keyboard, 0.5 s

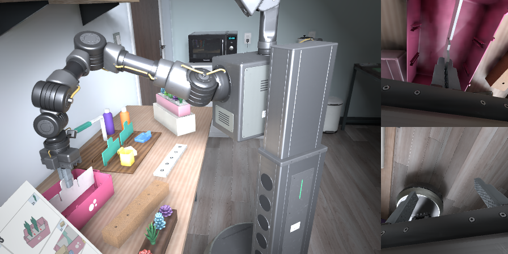R 434 569 1584, 0 100 0, 90 0 44, 110. L -407 493 719, 0 100 0, 95 0 -32, 3. Camera 604, -2 40 92, 100 4 0

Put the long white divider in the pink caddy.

L> f29
